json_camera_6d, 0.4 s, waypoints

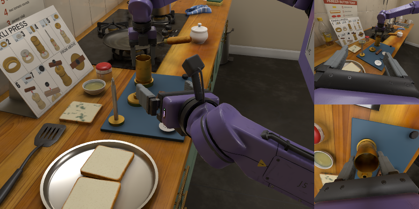R -50 -158 1180, 1 84 55, 99 -7 10, 57. L 16 -28 644, -37 -35 86, 93 -9 37, 94. Base. Camera 616, -1 -84 -55
{"right": {"position": [-0.050, -0.158, 1.180], "rotation": [-0.120, -0.544, 0.831, 0.993, -0.072, 0.096], "gripper": 0.057}, "left": {"position": [0.016, -0.028, 0.644], "rotation": [0.052, -0.932, -0.358, 0.926, -0.089, 0.368], "gripper": 0.094}, "base": [0.000, 0.000, 0.000]}

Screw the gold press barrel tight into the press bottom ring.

{"right": {"position": [-0.051, -0.146, 1.185], "rotation": [0.793, -0.336, 0.509, 0.610, 0.426, -0.668], "gripper": 0.047}, "left": {"position": [0.015, -0.027, 0.645], "rotation": [0.051, -0.933, -0.358, 0.926, -0.090, 0.367], "gripper": 0.094}, "base": [0.000, 0.000, 0.000]}
